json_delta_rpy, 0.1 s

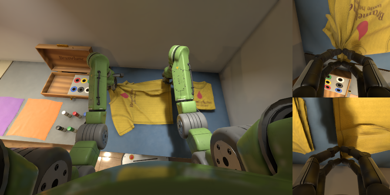R 538 -197 116, 14 -1 -99, 8 100 0, 0, tips 19 -10 144, 18 4 143, -18 7 144, -18 -8 144. L 540 159 117, 18 -1 -98, -98 8 -18, 0, tips 19 9 145, 18 -6 143, -18 -7 144, -18 8 144. Base. Head -6 63. Camera 96 -6 782, 45 -5 -89, -10 -100 0

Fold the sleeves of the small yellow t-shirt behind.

{"right": {"position": {"x": 2.3, "y": -0.1, "z": 9.3}, "rotation": {"roll": -0.1, "pitch": -1.4, "yaw": 0.5}}, "left": {"position": {"x": 0.6, "y": 1.9, "z": 7.3}, "rotation": {"roll": -0.1, "pitch": -0.9, "yaw": 0.5}}}
